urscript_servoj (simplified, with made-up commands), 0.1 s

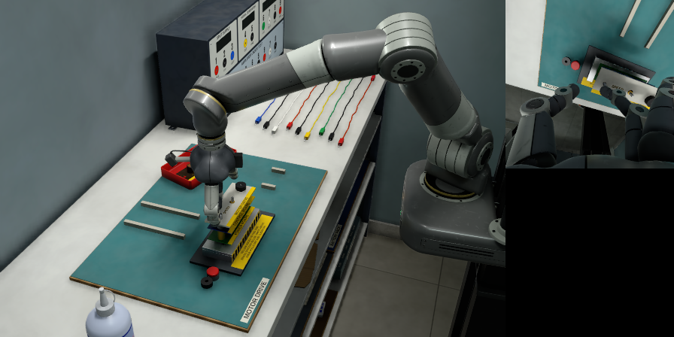R joints -60 36 -51 95 9 76 57, 579 220 181, -1 0 -100, 20 -98 0, 37, tips 0 -31 176, 30 123 159, 0 29 178, -30 125 157. Torso joints 859. Base. Camera 207 1214 992, 23 -80 -55, -96 -27 -1
servoj([-1.0427, 0.6297, -0.8927, 1.6536, 0.1594, 1.3283, 0.9956])
rq_move(194)
set_thumb([0.000, -0.031, 0.176])
set_index([0.030, 0.123, 0.159])
set_middle([0.000, 0.029, 0.178])
set_ring([-0.030, 0.125, 0.157])
set_torso([0.859])
set_base([0.000, 0.000, 0.0000])

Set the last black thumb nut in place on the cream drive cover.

servoj([-0.9860, 0.6066, -0.7557, 1.6109, 0.0904, 1.3020, 0.6675])
rq_move(193)
set_index([0.030, 0.126, 0.156])
set_base([0.000, 0.000, -0.0002])
